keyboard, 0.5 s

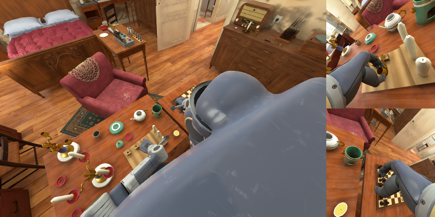R 114 668 425, 0 100 0, -25 0 97, 38, tips 15 20 124, 24 74 125, 6 73 125, -10 40 66, -21 39 59. L -99 799 184, 0 100 0, 81 0 -59, 18, tips 15 -32 123, 23 -65 124, 6 -65 124, -10 -40 61, -21 -40 55. Base. Head -45 57. Camera 871, 0 84 54, 100 0 0

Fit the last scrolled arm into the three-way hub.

L> r5 w1 x15 thumb 0 -1 0 ring 0 -1 -3 little -1 -1 -2
